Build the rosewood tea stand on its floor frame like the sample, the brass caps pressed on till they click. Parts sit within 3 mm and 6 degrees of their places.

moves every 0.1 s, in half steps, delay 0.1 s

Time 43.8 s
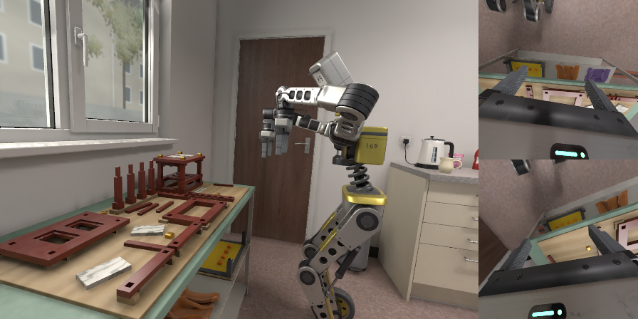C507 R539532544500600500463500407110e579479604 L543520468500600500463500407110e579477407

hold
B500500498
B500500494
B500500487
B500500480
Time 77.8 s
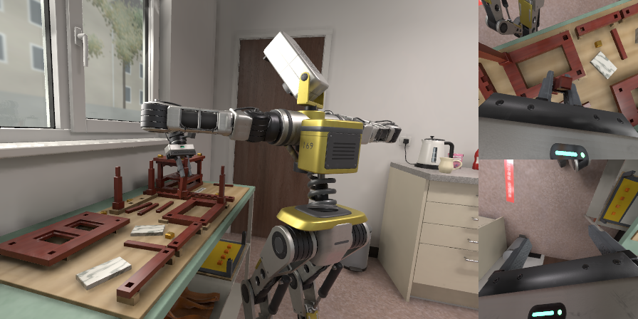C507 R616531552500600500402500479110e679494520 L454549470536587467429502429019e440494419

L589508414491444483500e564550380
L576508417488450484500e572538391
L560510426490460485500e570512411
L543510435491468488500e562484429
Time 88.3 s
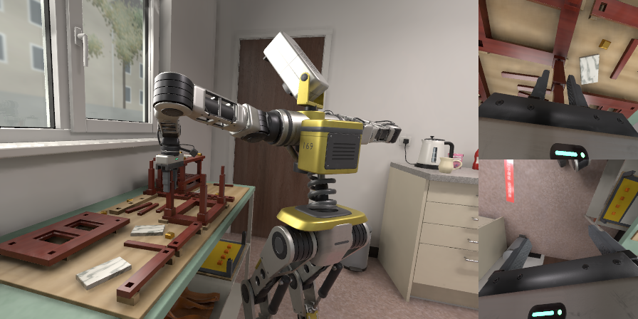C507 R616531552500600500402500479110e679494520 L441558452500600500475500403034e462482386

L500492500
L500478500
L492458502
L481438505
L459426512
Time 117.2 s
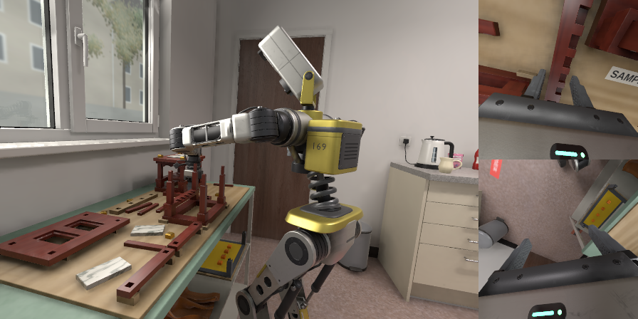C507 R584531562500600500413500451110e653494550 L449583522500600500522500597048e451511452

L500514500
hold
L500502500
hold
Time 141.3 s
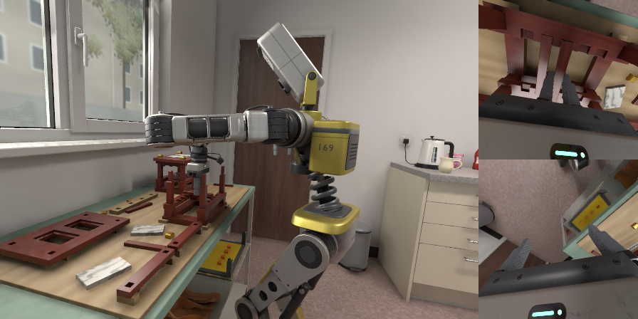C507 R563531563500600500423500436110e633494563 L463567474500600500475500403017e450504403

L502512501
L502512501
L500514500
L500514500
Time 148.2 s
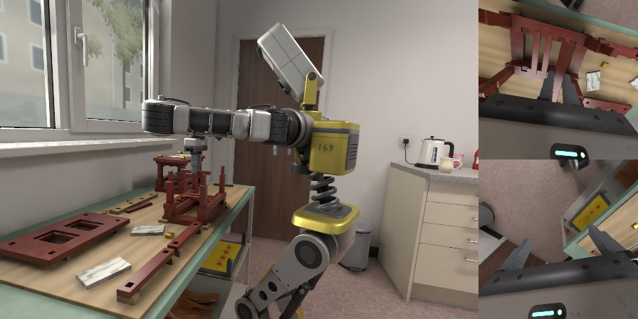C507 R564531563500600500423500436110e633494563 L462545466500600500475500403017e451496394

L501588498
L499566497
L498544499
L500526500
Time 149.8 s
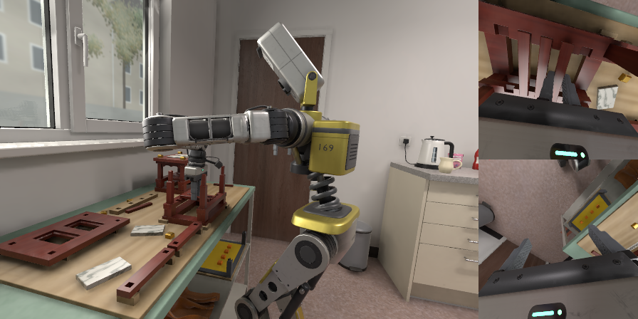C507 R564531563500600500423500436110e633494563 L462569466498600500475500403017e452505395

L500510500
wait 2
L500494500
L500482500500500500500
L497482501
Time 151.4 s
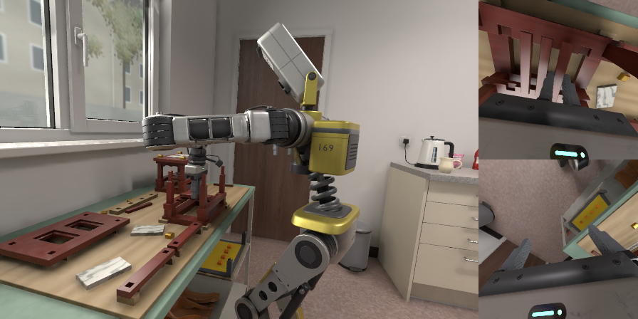C507 R563531563500600500423500436110e633494563 L462568466498600501475500403017e452505395

L500512500
L500512500
L500510500
hold
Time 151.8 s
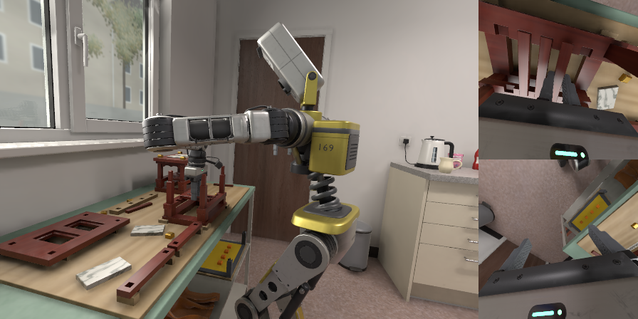C507 R564531563500600500423500436110e633494563 L462569466498600501475500403017e452505395

hold
L500494500
L500482500500500500500
L500480500
L500490500
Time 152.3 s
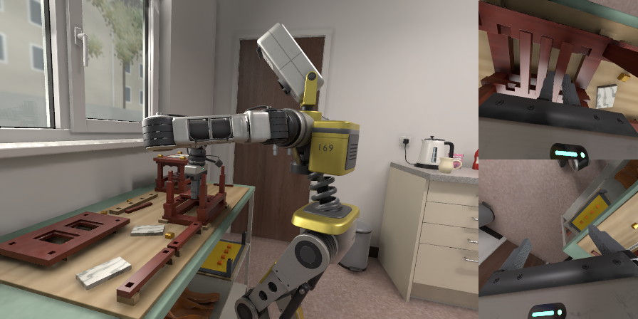C507 R563531563500600500423500436110e633494563 L462567466498600501475500403017e452505395

hold
hold
L500506500
L500510500
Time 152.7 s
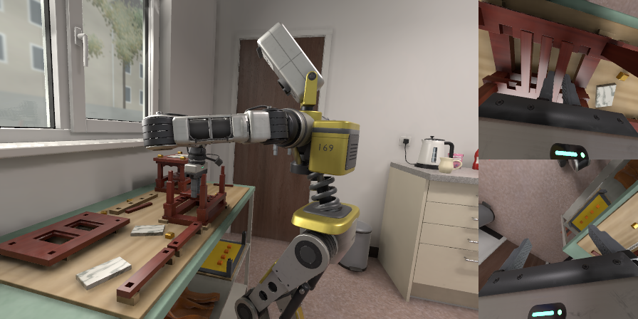C507 R563531563500600500423500436110e633494563 L462567466498600501475500403017e452504395

L500512500
L500512500499500502500
L500512500
L500512500e499498502
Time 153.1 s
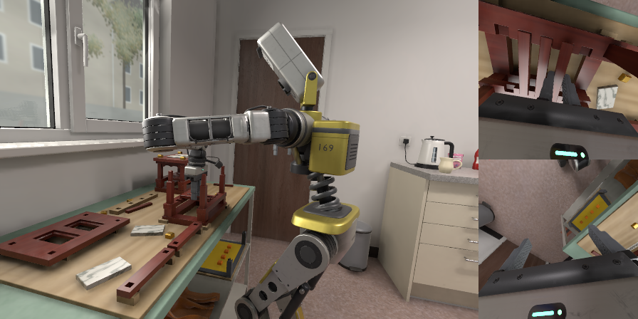C507 R563531563500600500423500436110e633494563 L462569466497600500475500403017e452505395

L500510500
hold
hold
hold
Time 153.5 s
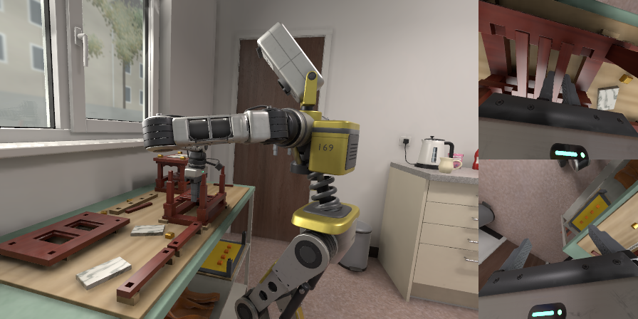C507 R563531563500600500423500436110e633494563 L462571466497600500475500403017e452505395

L502500501500500500510
L502500501500500500505
L499498502
L496486503500498500500
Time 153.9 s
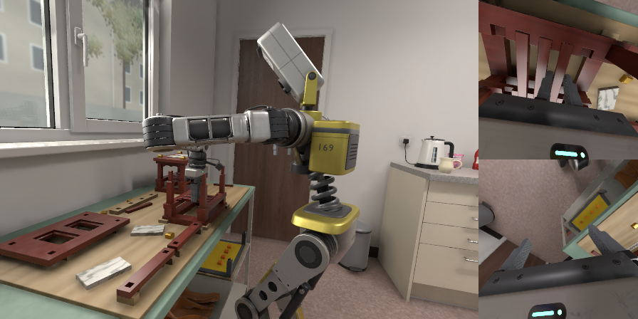C507 R563531563500600500423500436110e633494563 L462571466497600500475500403022e452505395

L490474506500494500500
L474470518500482500500
L454474534499466497500
L428484547501450498500
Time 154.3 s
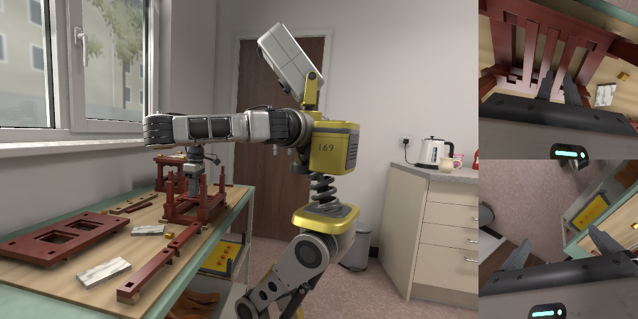C507 R564531563500600500423500436110e633494563 L458566469497600500485500401022e451504397

L408494550500436500500
L395506545500426500500e492498551
L387516538503422499500
L382522523503422499500
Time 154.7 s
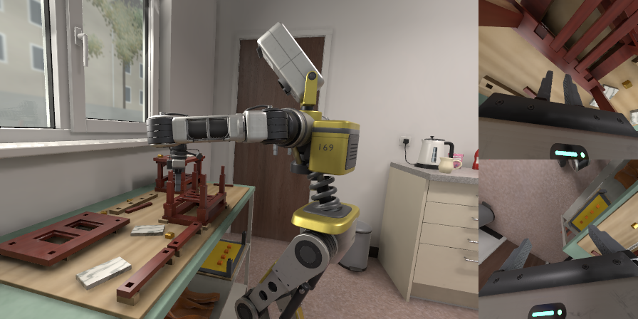C507 R563531563500600500423500436110e633494563 L438565479499600499532500405022e450504407

L381528509500422500500
L387534497500428500500
L399536487501438503500
L418536482501450503500
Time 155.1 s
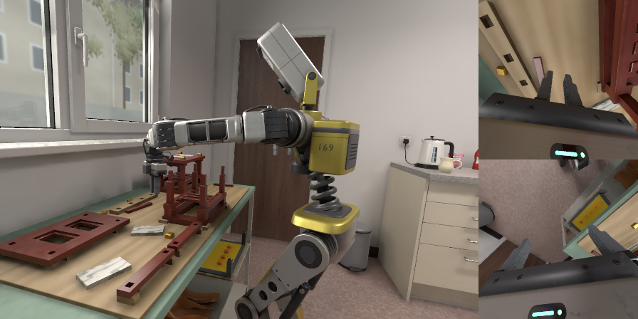C507 R563531563500600500423500436110e633494563 L414571481501600500577499436022e450507418

L438536484499462502500
L458532488499476502500
L479526493499488502500
L491516495
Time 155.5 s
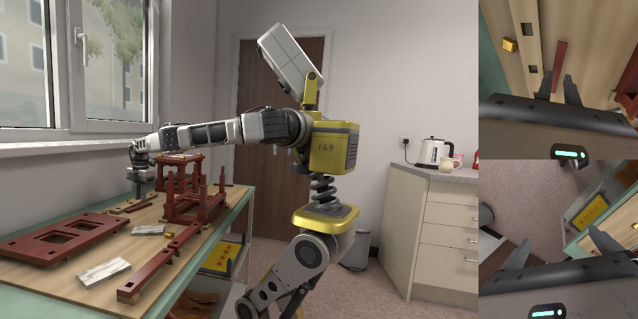C507 R563531563500600500423500436110e633494563 L403578478501600499590499457022e451510426

hold
L498500499502500501500
hold
L500500500
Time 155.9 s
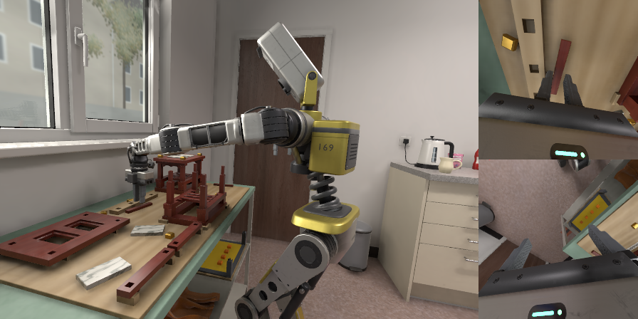C507 R564531563500600500423500436110e633494563 L402579478500600500591500458022e451511427

hold
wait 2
L501502503
hold
L500500500
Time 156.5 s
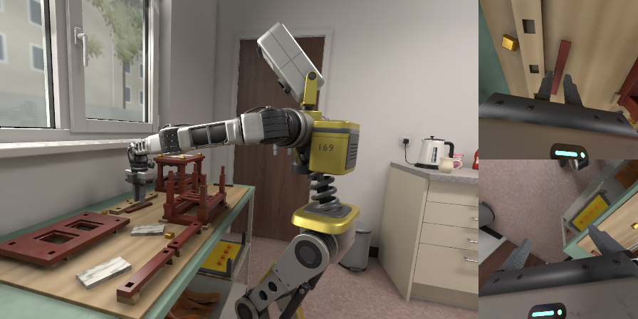C507 R563531563500600500423500436110e633494563 L402579478500600500591500457022e451511427

hold
hold
L500514500500500500503
L501528498
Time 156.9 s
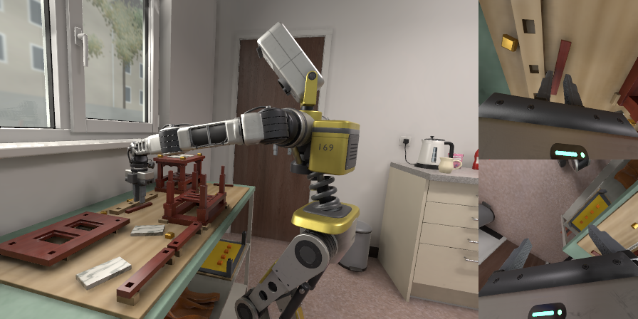C507 R563531563500600500423500436110e633494563 L402579478500600500591500458022e451511427

L501532498
L498524499
L500516500
L500510500
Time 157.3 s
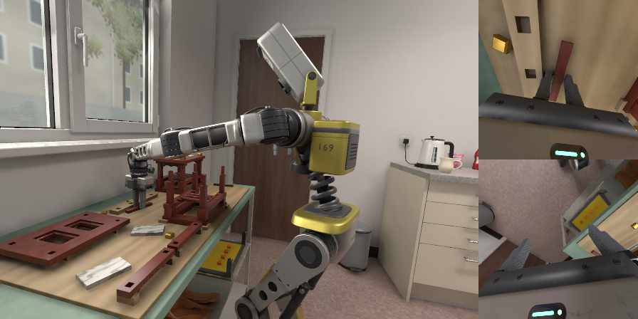C507 R563531563500600500423500436110e633494563 L402585478500600500591500458025e452514428

hold
L500502500
hold
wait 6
L500498500498500499475
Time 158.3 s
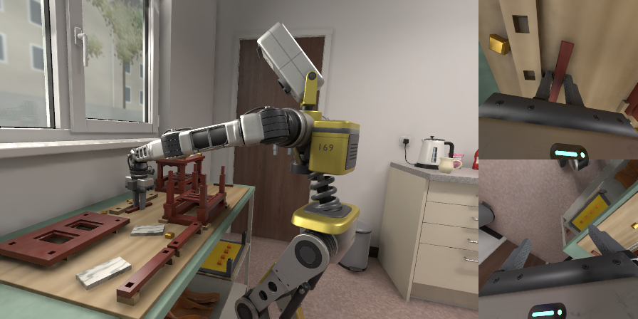C507 R563531563500600500423500436110e633494563 L402586478500600500591500458025e453515429

hold
L500500500
hold
hold
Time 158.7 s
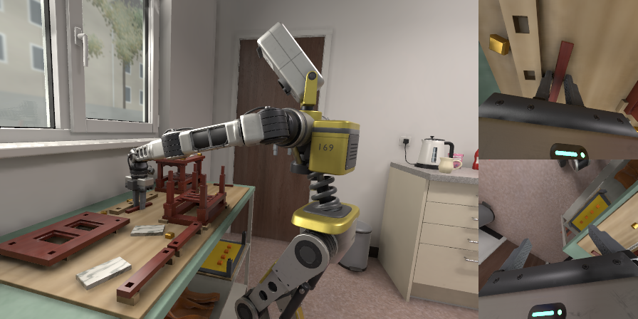C507 R563531563500600500423500436110e633494563 L402586478500600499590499457025e453515429

hold
hold
hold
L500492500
L502480501
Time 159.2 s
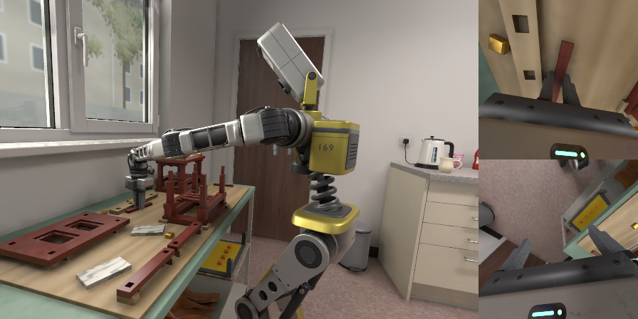C507 R563531563500600500423500436110e633494563 L402586477500600499591499457017e453515429

L512462507502506501500e488476480
L527448517500514500500
L549440527500526500500
L574442539501538498500
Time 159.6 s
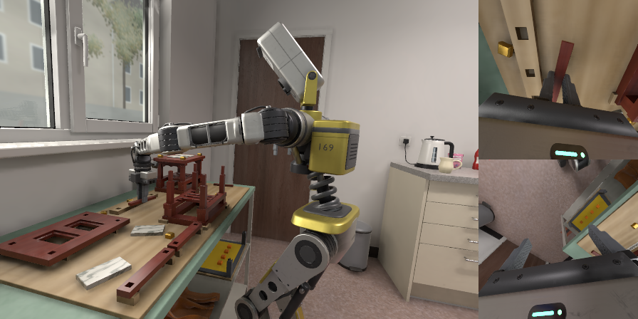C507 R563531563500600500423500436110e633494563 L406577480500600499587500451017e451510425

L596446537501552498500
L610452529499562497500
L613462510498568499500e496480466
L614470488499574497500e498482455
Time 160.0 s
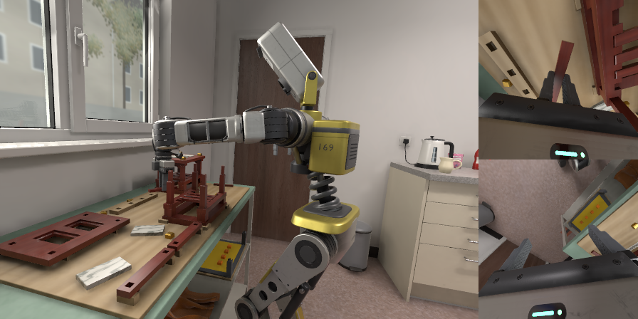C507 R564531563500600500423500436110e633494563 L427566487500600500561500421017e450506419

L608478462499576497500e500488443
L600486436499574497500e504492427
L585496421499568497500e509492418
L568504414499560497500
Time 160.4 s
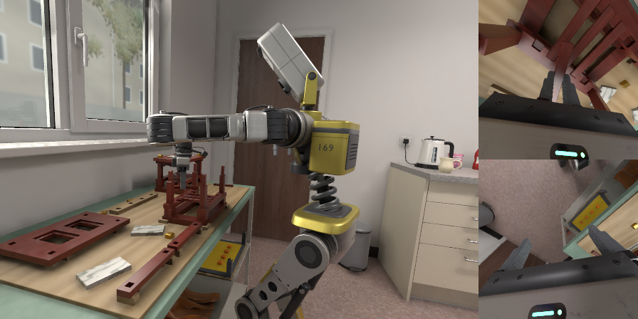C507 R564531563500600500423500436110e633494563 L449562477500600500512500401017e449503407

L549510420499548497500
L536516431499536497500
L523520451500524500500
L511524472500514500500
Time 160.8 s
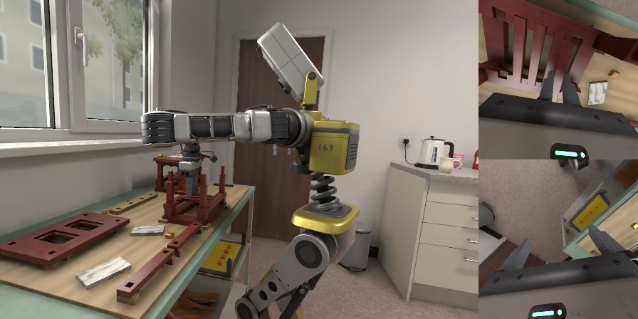C507 R563531563500600500423500436110e633494563 L459564461501600500480500402017e453502391

L504520489
hold
hold
hold
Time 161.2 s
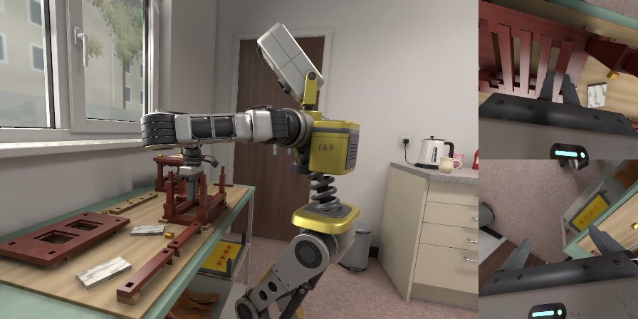C507 R563531563500600500423500436110e633494563 L460568458501600500476500403017e454503387

L500496500499500502500
L500496500500500504500
L500496500503500511500
L500498500504502514500
hold
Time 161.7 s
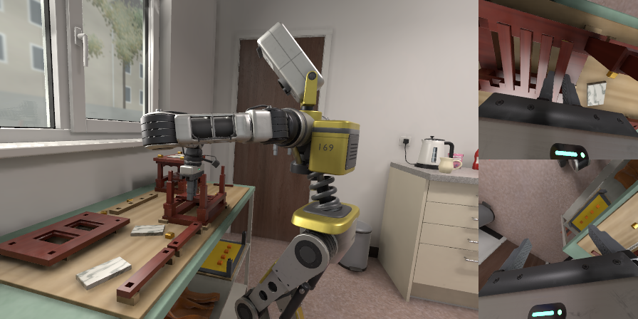C507 R563531563500600500423500436110e633494563 L460567458497600500476499403017e454503387

hold
hold
L497500501498500492500
L497502501497500485500
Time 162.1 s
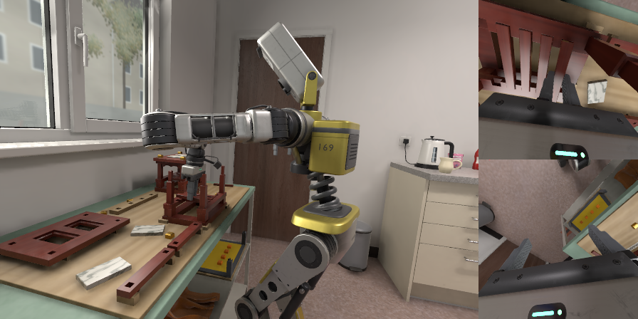C507 R563531563500600500423500436110e633494563 L460567458493600501475499403017e454503387

L497504501
L500508500
L500510500500500500500
L500512500
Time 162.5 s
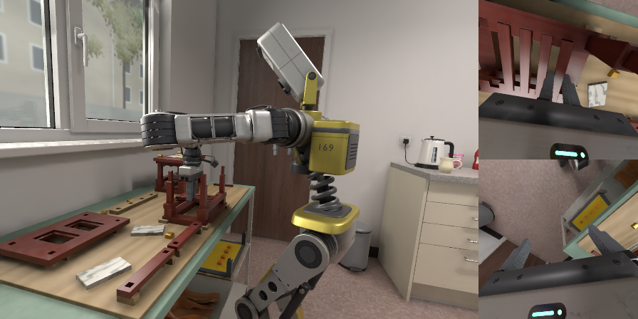C507 R563531563500600500423500436110e633494563 L459568458500600500475500403017e454504387

L500512500
L500512500
L500508500
hold
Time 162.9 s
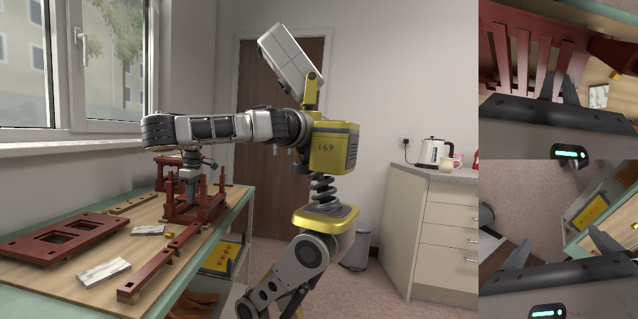C507 R563531563500600500423500436110e633494563 L459571458500600500475500403017e454505387

hold
R500500500500500500460 L500500500500500500510
R500500500500500500460 L500500500500500500505
R500500500500500500460
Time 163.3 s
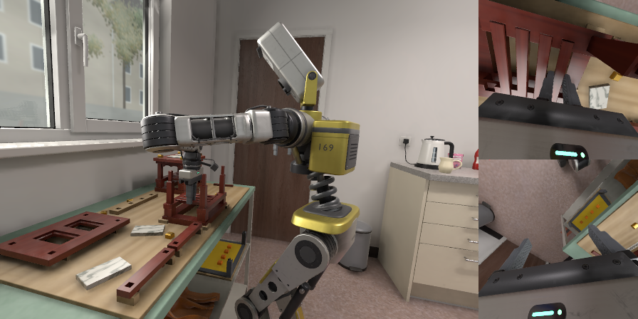C507 R563531563500600500423500436108e633494563 L459571458500600500475500403026e454505387

R500500500500500500460
R500500500500500500464
hold
R500498500 L500498500
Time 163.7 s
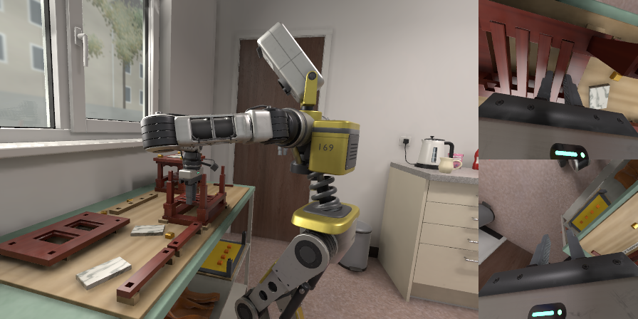C507 R563531563500600500423500436032e633494563 L459571458500600500475500403022e454505387

R495490502500504500500 L499486497
R488482505500510500500 L498468492
R472490509501524503500 L497446477
R453504515500540504500 L496430461
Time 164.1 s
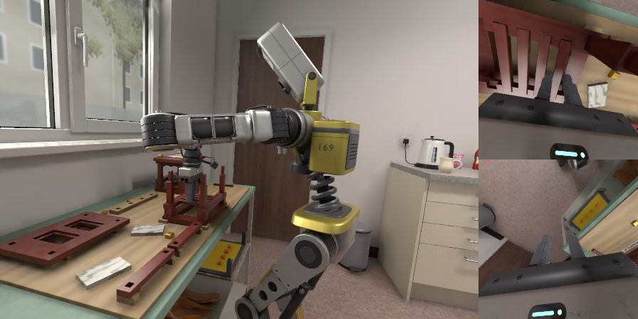C507 R562529563500600500421500439032e632493564 L459567458500600500475500403022e455504386

R435522523500556504500 L494412444
R420536529500568504500 L494402433
R413544529499576506500 L494402428
R410550530498578508500 L495410431
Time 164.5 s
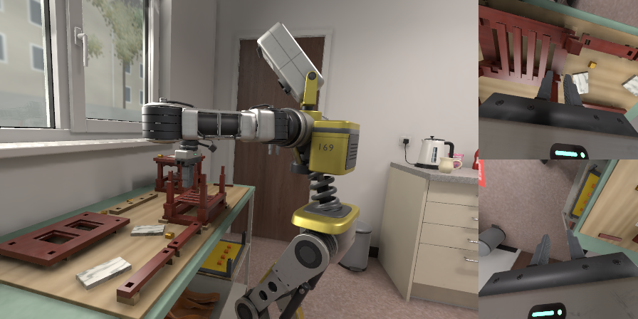C507 R549533568497600500404498473032e621493569 L458550447500600500475500403022e460498375

R408554533496580507500e430504518 L495426440
R408558533496580507500 L497444452
R408560533496580507500 L496466466
R408562533495578509500 L497484477
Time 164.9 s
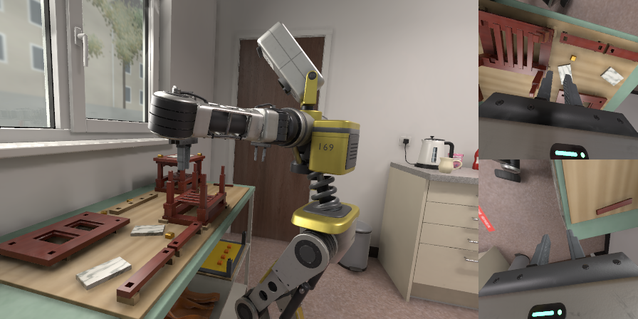C507 R530544575493600501405494531032e606494574 L457533434500600500475500403022e468494364

R408562533495578509500 L500494488
R409564532493580508500
R409566532492580507500 L500500500
R410566534491578509500
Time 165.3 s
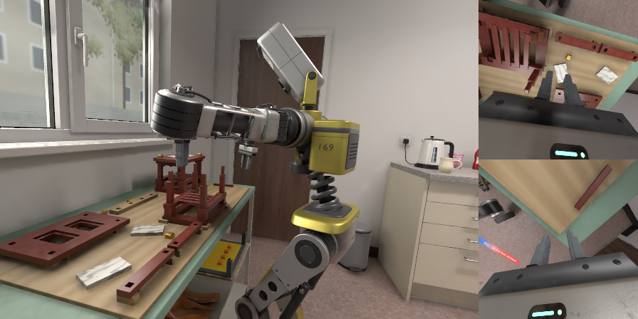C507 R511557582489599501438492578032e589499575 L457531431500600500475500403022e470494362

R414564532492574510500
R422560530493568508500
R435552523494556506500
R448542519494544506500
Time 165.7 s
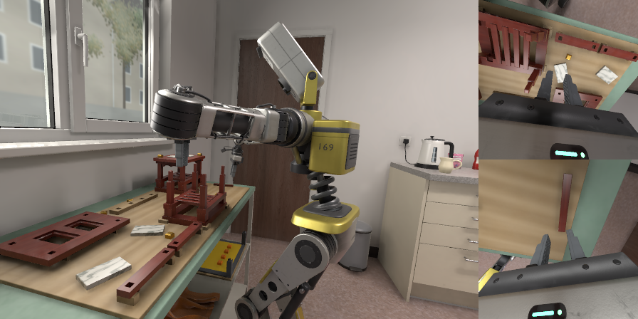C507 R493571589485599502488497599032e571507571 L456531431500600500475500403022e470494362

R465532513495530504500
R479522509499518502500
R491512504501508503500
hold
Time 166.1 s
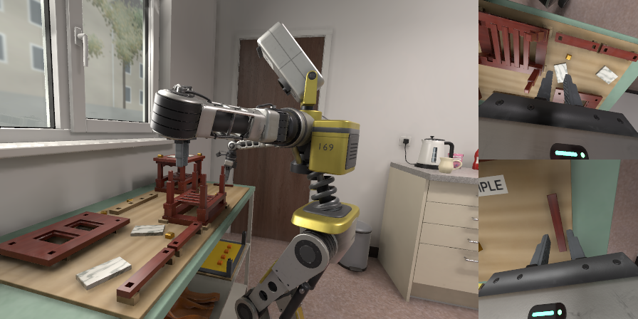C507 R485578591483599502512500599032e561511566 L456531431500600500475500403022e470494362

R501500503500500500500 L500500500
hold
R498498499
R500502500
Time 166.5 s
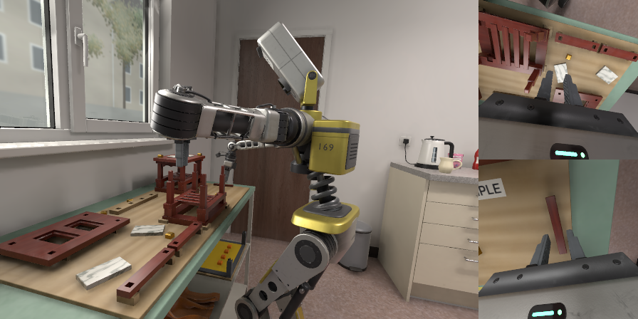C507 R485579592483598502513500599032e561511566 L456531431500600500475500403022e470494362

R500514500
R501528498
R501530498
R500524500
